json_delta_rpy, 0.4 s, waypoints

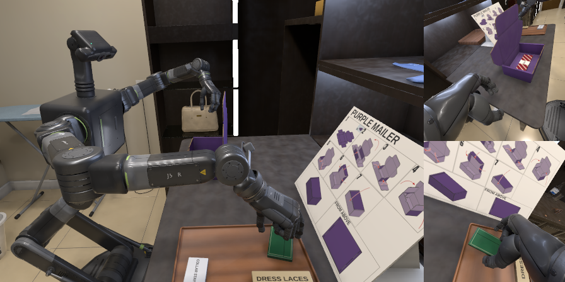R 676 -417 46, 4 17 -99, 98 -21 0, 45, tips 15 6 124, 15 87 126, 6 44 74, -10 40 66, -22 39 59. L 439 285 146, -21 -27 -94, -79 61 0, 41, tips 15 -19 124, 23 -74 126, 6 -75 125, -10 -40 66, -22 -39 60. Base. Camera 575 -916 484, -9 92 -39, 100 8 -4

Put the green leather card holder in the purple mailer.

{"right": {"position": {"x": 1.8, "y": 1.5, "z": -27.5}, "rotation": {"roll": 0.0, "pitch": 0.0, "yaw": -0.1}, "thumb": {"thumb_x": 0.0, "thumb_y": -0.4, "thumb_z": 0.0}, "index": {"index_x": 0.0, "index_y": 0.2, "index_z": 0.0}, "middle": {"middle_x": 0.0, "middle_y": 0.4, "middle_z": -0.8}, "little": {"little_x": 0.3, "little_y": 0.2, "little_z": -0.8}}, "left": {"position": {"x": 1.0, "y": -0.3, "z": -0.5}, "rotation": {"roll": 0.0, "pitch": 0.1, "yaw": 0.0}, "grip": 0.42, "thumb": {"thumb_x": 0.7, "thumb_y": -0.2, "thumb_z": -0.1}, "middle": {"middle_x": -0.1, "middle_y": 0.8, "middle_z": 0.0}, "ring": {"ring_x": 0.0, "ring_y": -0.2, "ring_z": -0.1}, "little": {"little_x": 0.4, "little_y": 0.5, "little_z": -0.4}}, "base": {"forward": 0.1, "left": -0.1, "turn_left": 0.0}}
